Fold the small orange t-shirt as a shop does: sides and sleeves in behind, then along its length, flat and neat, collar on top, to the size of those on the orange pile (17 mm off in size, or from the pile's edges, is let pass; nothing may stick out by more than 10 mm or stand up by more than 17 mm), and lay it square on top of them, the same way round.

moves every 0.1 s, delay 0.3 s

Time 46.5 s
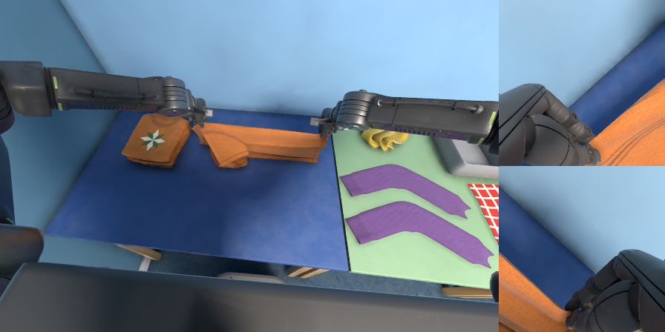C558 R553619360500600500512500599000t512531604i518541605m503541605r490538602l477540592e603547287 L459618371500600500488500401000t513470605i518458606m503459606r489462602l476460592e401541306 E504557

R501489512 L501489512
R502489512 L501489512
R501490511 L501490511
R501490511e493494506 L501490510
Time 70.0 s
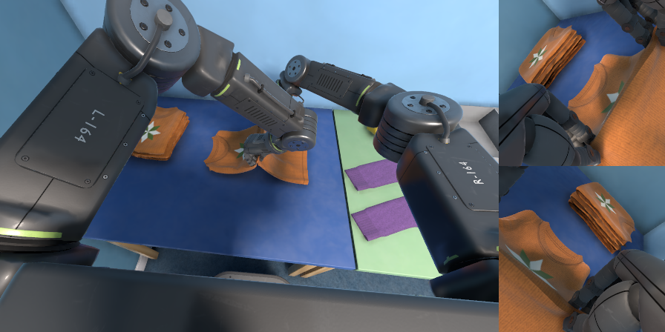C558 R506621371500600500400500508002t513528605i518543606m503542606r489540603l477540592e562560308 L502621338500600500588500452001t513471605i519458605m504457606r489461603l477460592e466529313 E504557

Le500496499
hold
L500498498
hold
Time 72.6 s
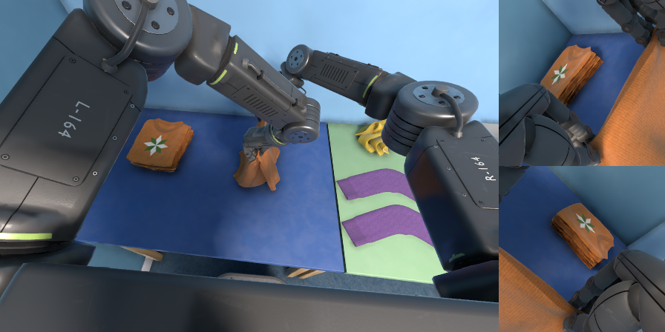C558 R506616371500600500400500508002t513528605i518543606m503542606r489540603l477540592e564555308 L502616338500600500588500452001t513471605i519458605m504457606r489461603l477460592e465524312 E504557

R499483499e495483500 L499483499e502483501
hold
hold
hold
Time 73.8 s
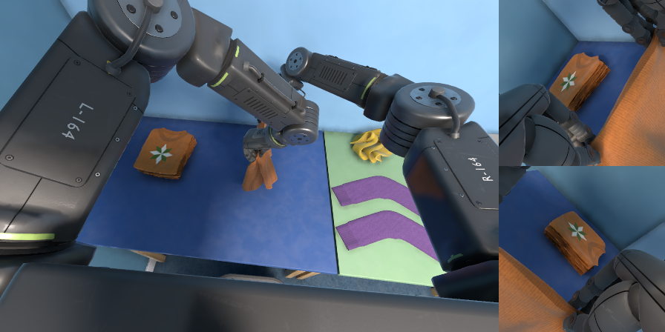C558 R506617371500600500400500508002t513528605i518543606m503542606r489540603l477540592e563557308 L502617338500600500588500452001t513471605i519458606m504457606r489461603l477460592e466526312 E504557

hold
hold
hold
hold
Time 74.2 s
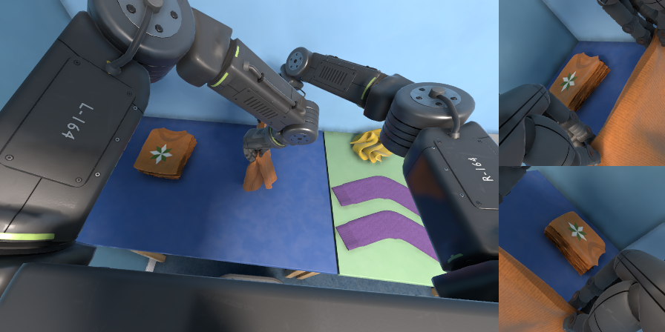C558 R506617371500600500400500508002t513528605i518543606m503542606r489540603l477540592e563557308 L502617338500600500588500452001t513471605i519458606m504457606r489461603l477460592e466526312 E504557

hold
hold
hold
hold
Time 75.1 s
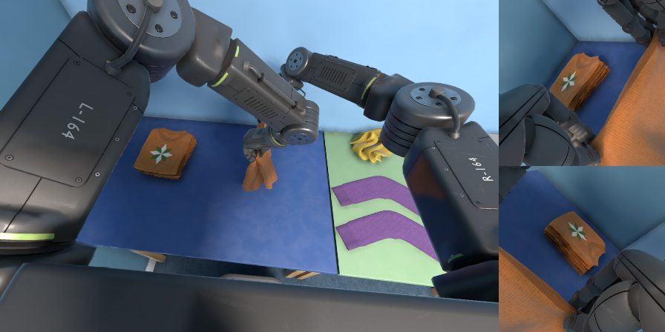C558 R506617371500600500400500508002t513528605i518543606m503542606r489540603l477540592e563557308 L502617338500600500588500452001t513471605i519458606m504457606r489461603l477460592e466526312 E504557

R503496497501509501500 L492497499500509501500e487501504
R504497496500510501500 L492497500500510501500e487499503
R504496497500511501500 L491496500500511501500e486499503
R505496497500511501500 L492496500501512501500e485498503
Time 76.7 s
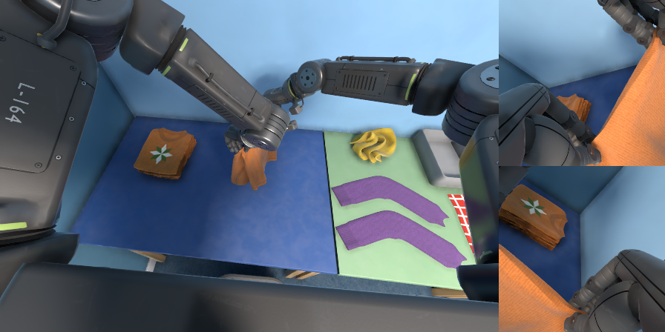C558 R511613368497600502416496555002t512528605i518543606m503543607r489540603l477540592e579544303 L491613341497600503553504415001t514471605i519457606m504457606r489461602l477460592e450519313 E504557

R504494490501518501500e496474497 L489494506501518501500e465507502
R503495490501518501500e499481496 L489495506501518501500e463510502
R502495489501518501500e504490496 L489494507501519501500
R502494489501518501500e510502496 L489494507502519501500i496525486
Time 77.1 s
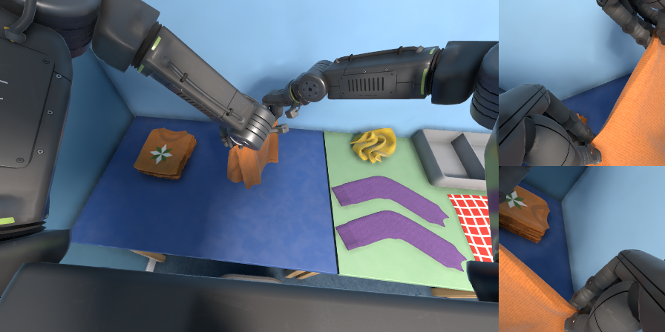C558 R513612366496600504428494569002t511528605i518543606m502543607r489541603l477540592e579534302 L488611343496600504535505407001t514471605i519457606m504457606r489462602l477460592e442518313 E504557

R502494489501518501500 L490494508502519501500e469504497
R502493489502519501500 L491494507502519501500e466509497
R502494489502519501500 L492494508501519500500e464515497
R501493489502519501500 L492495508501519500500e463517496
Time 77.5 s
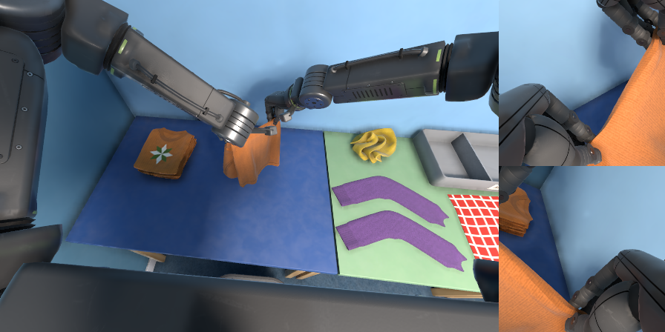C558 R514610363497600506442493581002t511529604i518543606m502543607r489541603l477540592e581532301 L485610345496600506516507402001t514471605i518457606m504457606r489462602l477460592e432519312 E504557

R500494489502518501500 L492495509502518500500e463517495
R500494489502518501500t508540477 L492494509502518500500e464517493
R500494489502518500500 L493495509502518500500e467519493
R500494489502518500500 L494494509502518500500e469519492
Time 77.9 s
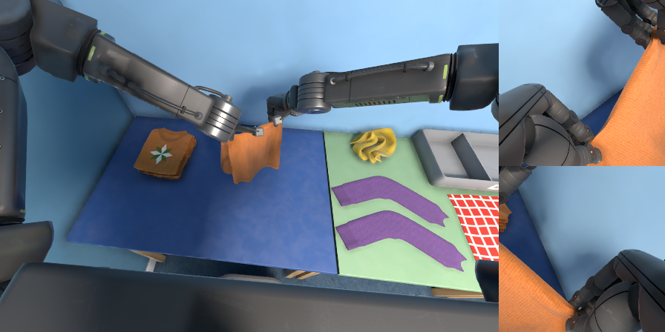C558 R514609360497600508459492591002t510529604i518543606m502543607r489541603l477540592e584534300 L483608348497600508496508400001t515471605i518457606m504458606r489462602l477460592e421524311 E504557

R498494488502517500500 L494495508502518500500e472519492
R498494489502516500500 L494494508502517500500e473517491
R498495489501516500500 L495495508502517500500
R497495489501516500500 L496495509502516500500
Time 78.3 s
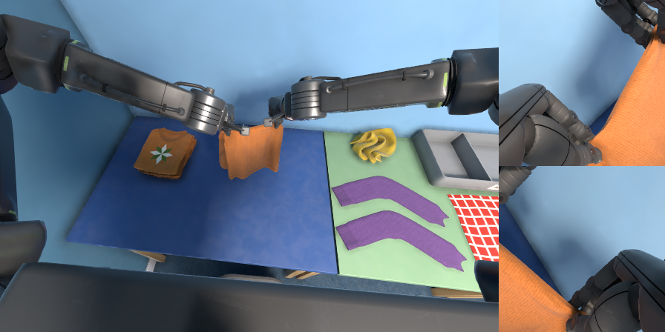C558 R514607357498599510476489597002t510529604i518543606m502543607r489541603l477540592e584535300 L481607351498599510477510403001t515470605i518457606m504458606r489462602l477460592e411529309 E504557

R497495489501516500500 L497495508501516500500
R497495489501515500500e487495505 L498495508501516500500
R497496489501514500500e485493505 L498495507501515500500e491502495
R497495490501514499500e484493505 L498495507502514499500e489506495
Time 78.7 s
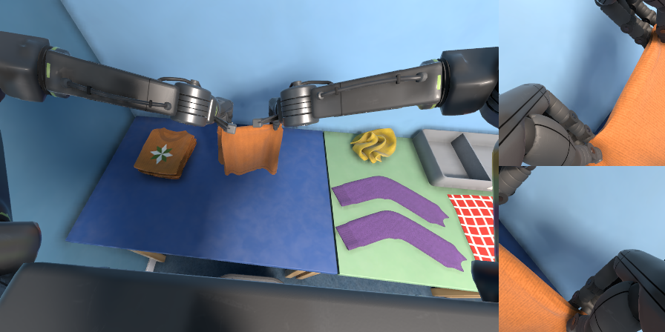C558 R513606354500599512493488599002t509529604i518543606m502543607r489542604l477540592e581535301 L480606354500599512461511409000t515470605i518457606m504458606r489462602l477460592e405531307 E504557

R497495491501513499500e483493505 L498495506501513499500e491505496
R496496491501512499500e483492505 L498496506501513499500
R497496492501512499500r502492496e483489504 L499496506501512500500t503460476
R497497492501511499500e482489504 L500496505501512500500e498500498
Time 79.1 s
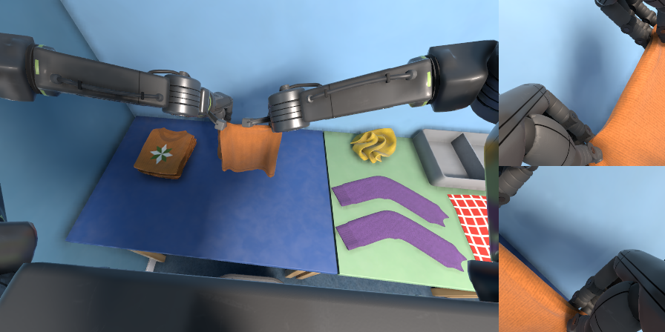C558 R512604351502599513508487599002t509529604i518543606m502543607r489542604l477540592e577533303 L479604357502599513447512416000t516470605i518457606m504458606r489462602l477460592e402532305 E504557

R497496493501510500500e482489503 L500496505501510500500e498501499
R497497493501509500500e483489502 L500496504501510500500e497503499
R497497494501508500500e483489502 L500496503501508499500e498503499
R498497495501508500500e485490501 L500497503501507499500e499503500
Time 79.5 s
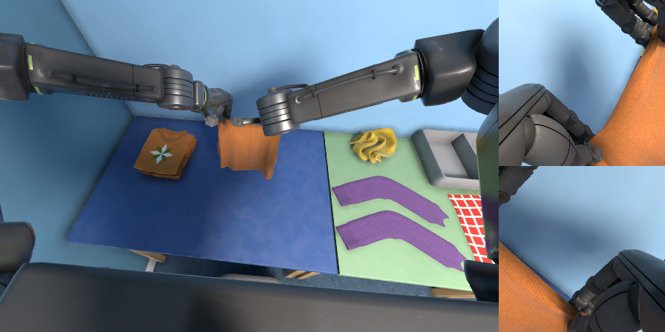C558 R511603349504599513519486597002t509529604i518543606m502543607r489541603l477540592e572530304 L479603359504599513437513423000t516470605i518457606m504458606r489462602l477460592e401532304 E504557

L501497502501505499500
R500498497 L501498501501503500500
hold
hold
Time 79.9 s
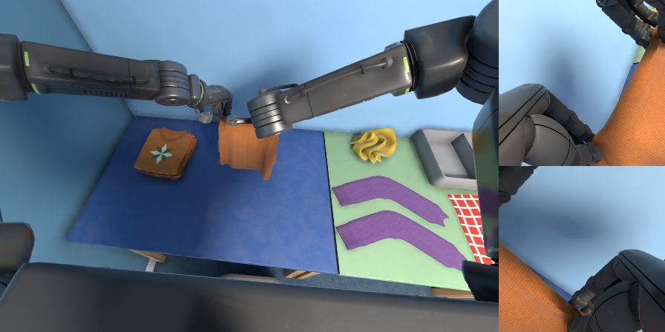C558 R510603348505599514527485595002t508529604i518543606m502543607r489540603l477540592e567526305 L479603360506599513431514429000t516470605i518457606m504458606r489462602l477460592e400532304 E504557

hold
hold
hold
L501500498
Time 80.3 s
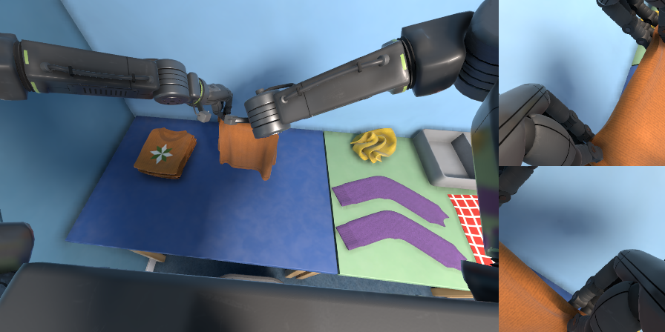C558 R510602348506599514528485595002t508529604i518543606m502543607r489540603l477540592e567526305 L479602361506599514430514430000t516470605i518456606m504458606r489462602l477460592e400532304 E504557

R502500499 L502500497
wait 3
R501499498
hold
hold
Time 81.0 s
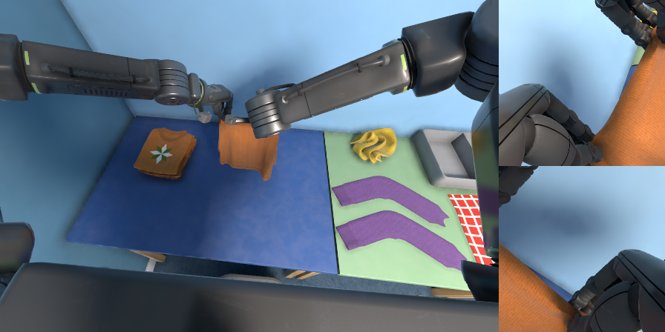C558 R511603348506599514528485595002t508529604i518543606m502543607r489540603l477540592e567526304 L479602360506599514430514430000t516470605i518456606m504458606r489462602l477460592e400533304 E504557

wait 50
R500499501501500499500e497496500 L501500501501500500500
R500499504503499499500e493494500 L500499504502500499500
R499499508504499498500 L499499507504500498500
R499499510505499498500 L498499510505500498500
R499499513506498497500 L498500512506500498500
R499499514507498497500 L498499514507500497500
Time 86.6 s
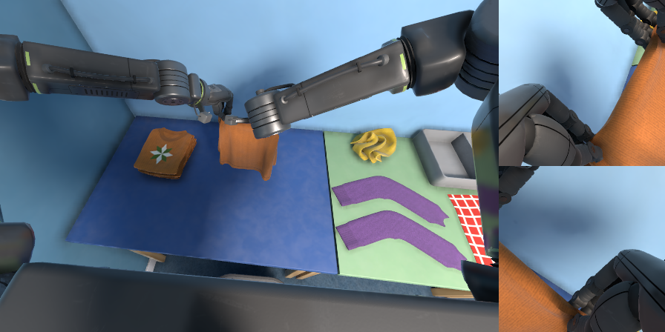C558 R510603349506599515528484595002t508529604i518543606m502543607r489540603l477540592e565525304 L479602361506599515430515430000t516470605i518456606m504458606r489462602l477460592e400533304 E504557

R499499516508497496500 L499499515508499497500
R498499516509497496500 L498499516509499497500
R498499517509497496500 L498499516509499497500
R498499517508498496500 L498499517509500497500
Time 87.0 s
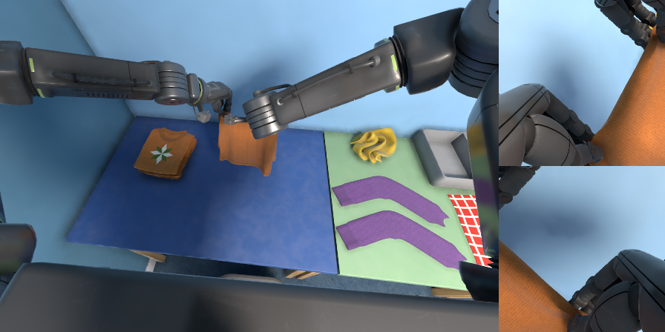C558 R510603353509597521525478594002t508529604i518543606m502543607r489540603l477540592e563525305 L479603365509597521431521431000t516470605i518456606m504458606r489462602l477460592e399537304 E504557

R498499517508498497500e489504503 L498499516509500497500
R498499516508498497500 L498499516508500497500
R499499515508498497500 L498499514508499497500
R499499513507498497500 L498499513507499497500
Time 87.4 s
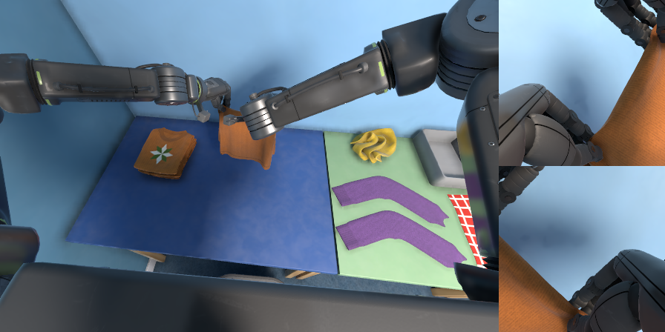C558 R509602359512595529521469592002t508529604i518543606m502543607r489540603l477540592e560527306 L478602371512595529432529433000t516470605i518456606m504458606r489462602l477460592e398542304 E504557

R499499511506498497500 L499499511506499497500
R500499509505499498500 L499500509505500498500
R500499506
L500499503
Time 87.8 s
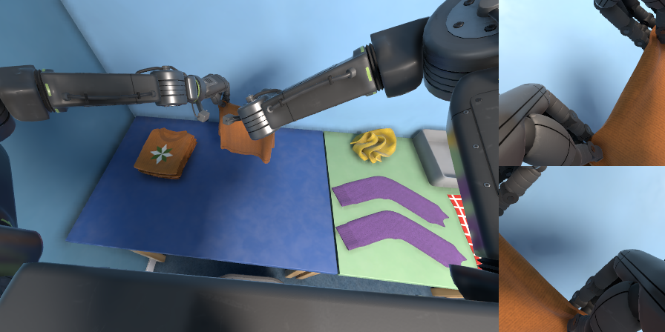C558 R509602364515592537518461590002t509529604i518543606m502543607r489540603l477540592e557528307 L478602376515592537434537435000t516469605i518456606m504458606r489462602l477460592e398547303 E504557

R501499500
L501499499501500500500
hold
hold
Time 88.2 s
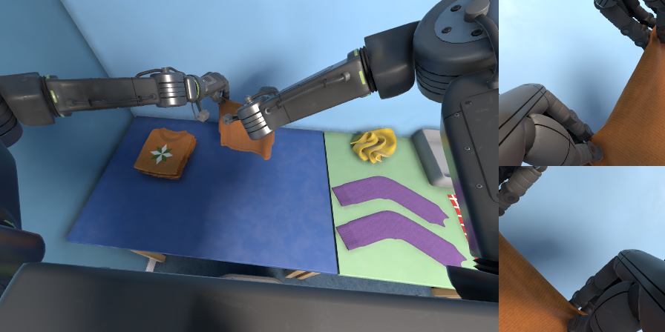C558 R508602366516590540517458589002t509529604i518543606m502544607r489540603l477540592e556529307 L477602378516590540434540436000t516469605i518456606m504458606r489462602l477460592e398548303 E504557

hold
hold
hold
Le498512498
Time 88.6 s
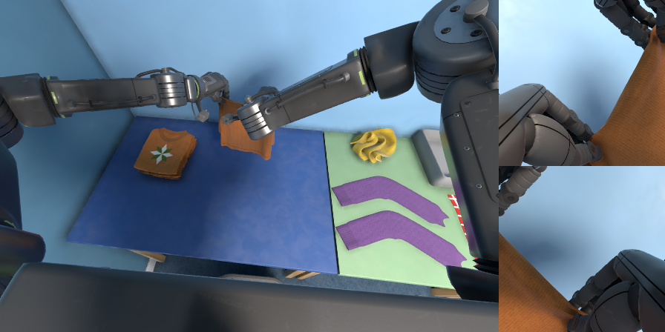C558 R509602366516590540517458589002t509529604i518543606m502544607r489540603l477540592e556529307 L477602378516590540434540436000t516469605i518456606m504458606r489462602l477460592e398549303 E504557

Le497526496
Le496539493
Le497544491
Le500548490
Le503550489
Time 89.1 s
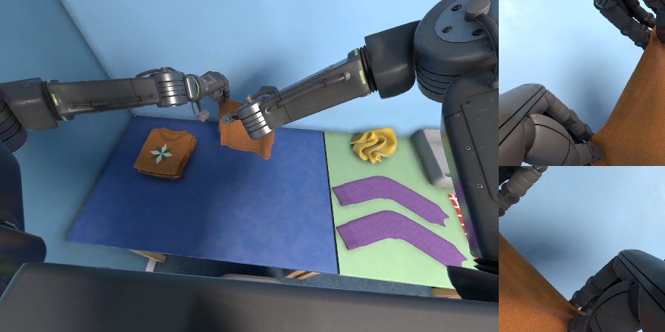C558 R509602366516590540517458589002t509529604i518543606m502544607r489540603l477540592e556529307 L478602378516590540434540436000t516469605i518456606m504458606r489462602l477460592e397554302 E504557

Le507551489
Le512553488
Le516553487
L500499499e523555487
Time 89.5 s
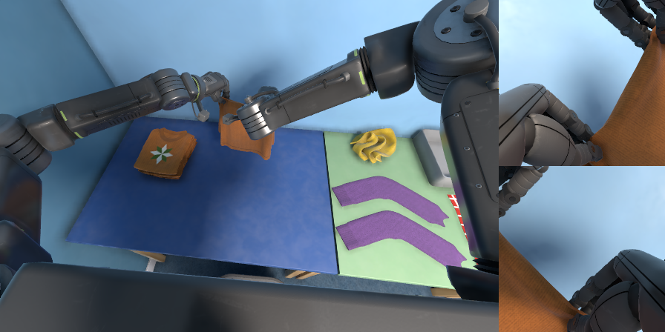C558 R509602366516590540517458589002t509529604i518543606m502544607r489540603l477540592e557529307 L478602378516590540434540436000t516469605i518456606m504458606r489462602l477460592e397569299 E504557

Le529555486
L500499499e536556485
Le544555485
Le552552485
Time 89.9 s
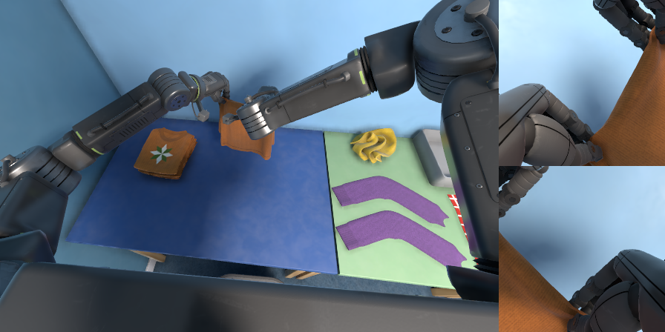C558 R509602366516590540517458589002t509529604i518543606m502544607r489540603l477540592e557529307 L478602378516590540434540436000t516469605i518456606m504458606r489462602l477460592e402585295 E504557

L499500499e545539488
Le531523492
hold
hold
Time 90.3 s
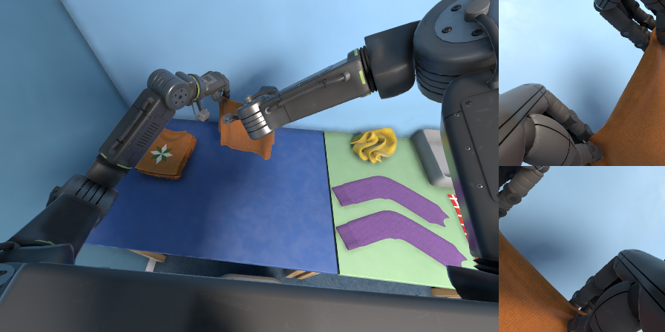C558 R509602366516590540517458589002t509529604i518543606m502544607r489540603l477540592e556529307 L478602378517590540434540437000t516469605i518456606m504458606r489462602l477460592e416601290 E504557

hold
hold
hold
hold
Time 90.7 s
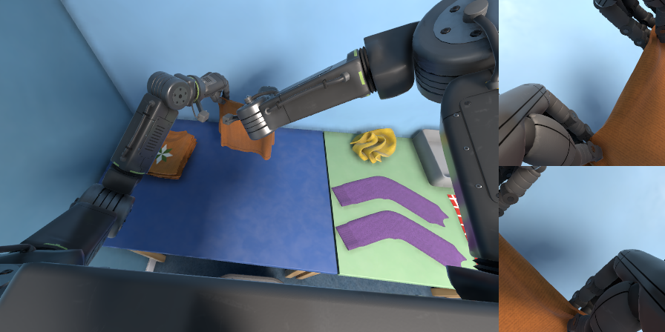C558 R509603366516590540517458589002t509529604i518543606m502544607r489540603l477540592e556529307 L477603378516590540434540436000t516469605i518456606m504458606r489462602l477460592e419604289 E504557

B501503504
B504513517
L499499499 B507528535
B510541551
B512547559
B512546559
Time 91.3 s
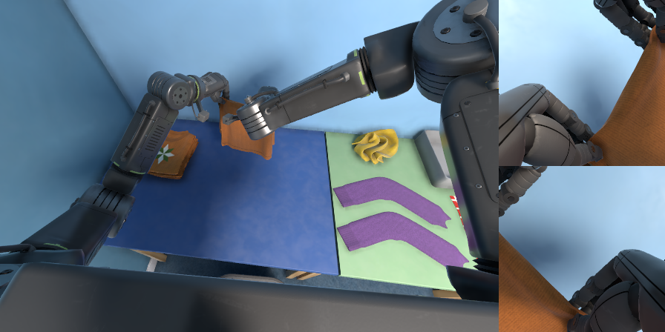C557 R508602367515590540517458589002t509529604i518543606m502544607r489540603l477540592e550529310 L477602379515590541434540436000t516469605i518456606m504458606r489462602l477460592e413603290 E504557

R501499498501500499500 B510538548
B506524531
hold
hold
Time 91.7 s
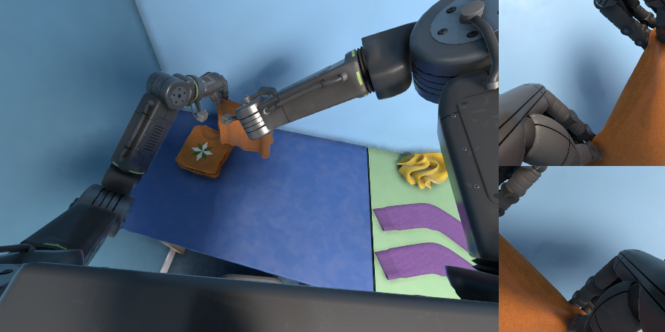C558 R509603366516590540517458589002t509529604i518543606m502544607r489540603l477540592e556529307 L478603378517590540435540436000t516469605i518456606m504458606r489462602l477460592e419603287 E505557

R506499498
hold
hold
hold
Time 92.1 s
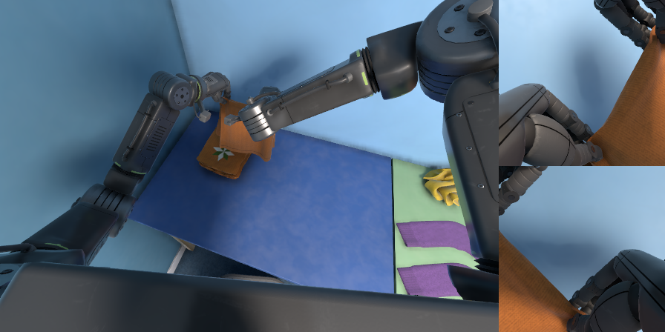C557 R510602366516590541517457589002t509529604i518543606m502544607r489540603l477540592e557529307 L478602378516590541434540436000t516469605i518456606m504458606r489462602l477460592e420604290 E504557

hold
hold
hold
hold
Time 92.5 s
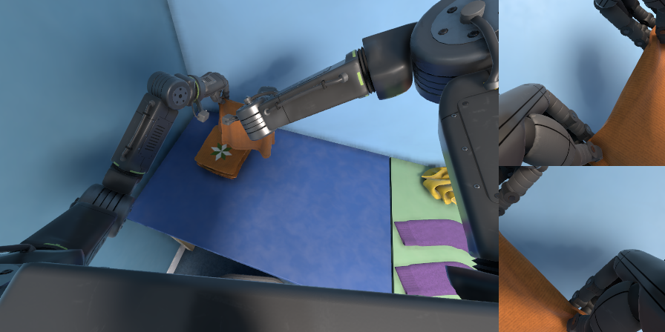C558 R509603366517590540517457589002t509529604i518543606m502544607r489540603l477540592e557529307 L478603378516590540434540436000t516469605i518456606m504458606r489462602l477460592e420603289 E504557

hold
hold
hold
hold
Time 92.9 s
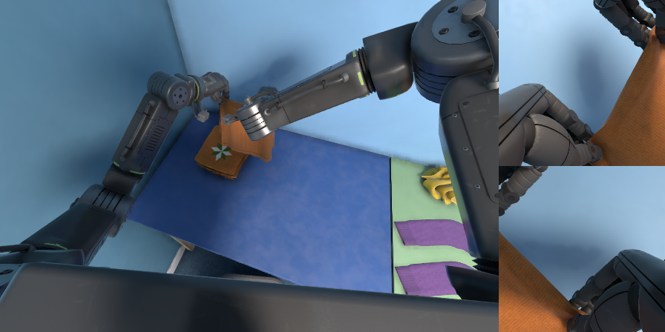C558 R508602367516590541517457589002t509529604i518543606m502544607r489540603l477540592e556529307 L477602378516590540434540436000t516469605i518456606m504458606r489462602l477460592e419603289 E504557

hold
hold
hold
hold
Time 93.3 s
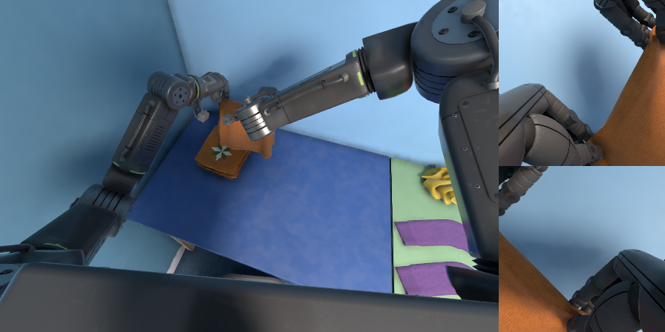C558 R509603367517590540517457589002t509529604i518543606m502544607r489540603l477540592e556529307 L477602378516590540434540436000t516469605i518456606m504458606r489462602l477460592e419603289 E504557

hold
hold
hold
hold
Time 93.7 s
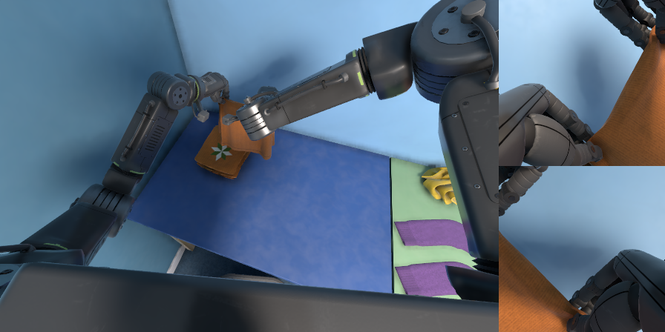C558 R508603367517590540517457589002t509529604i518543606m502544607r489540603l477540592e556529307 L477602378516590540434540436000t516469605i518456606m504458606r489462602l477460592e419603289 E504557

hold
hold
hold
hold
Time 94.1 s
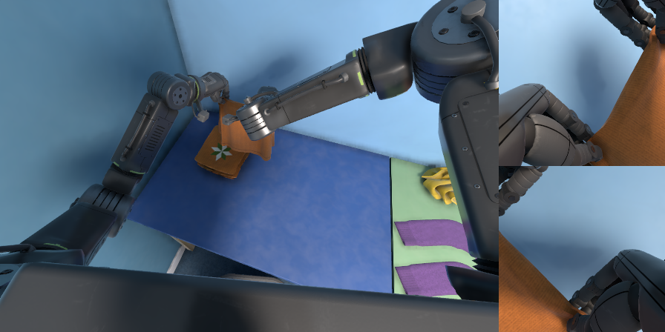C558 R508603367517590540517457589002t509529604i518543606m502544607r489540603l477540592e556529307 L477602378516590540434540436000t516469605i518456606m504458606r489462602l477460592e419603289 E504557

hold
hold
hold
hold
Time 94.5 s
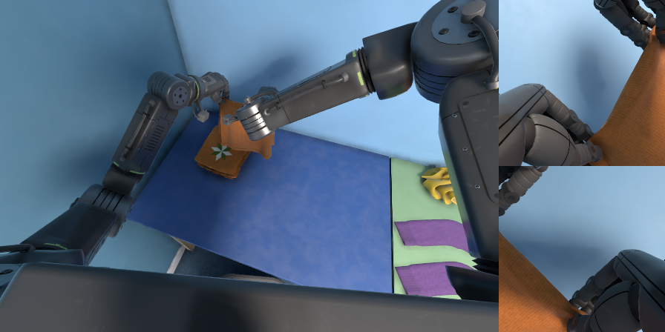C558 R508603367517590540517457589002t509529604i518543606m502544607r489540603l477540592e556529307 L477602378516590540434540436000t516469605i518456606m504458606r489462602l477460592e419603289 E504557

hold
hold
hold
hold
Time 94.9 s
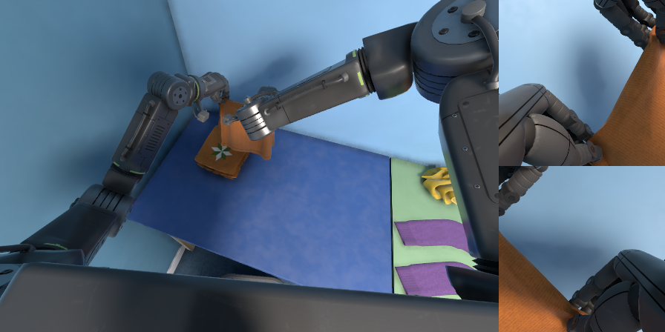C558 R508603367517590540517457589002t509529604i518543606m502544607r489540603l477540592e556529307 L477602378516590540434540436000t516469605i518456606m504458606r489462602l477460592e419603289 E504557

hold
hold
hold
hold
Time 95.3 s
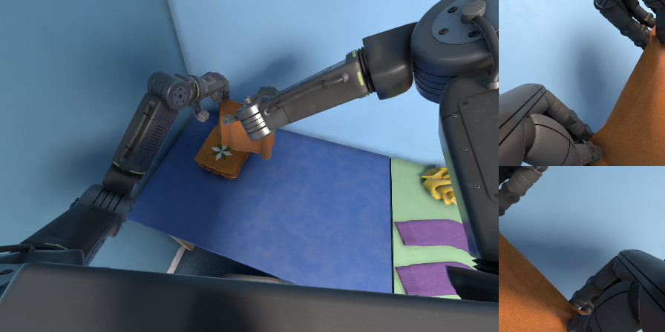C558 R509603367517590540517457589002t509529604i518543606m502544607r489540603l477540592e556529307 L477602378516590540434540436000t516469605i518456606m504458606r489462602l477460592e419603289 E504557

B501500500
B508500500
B516500500
B518500500
B511500500
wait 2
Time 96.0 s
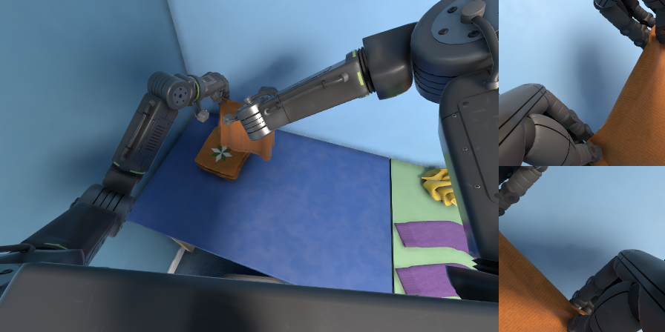C557 R509602367517590541517457589002t509529604i518543606m502544607r489540603l477540592e556529310 L477602379516590541434541436000t516469605i518456606m504458606r489462602l477460592e420603292 E504557

hold
hold
hold
hold
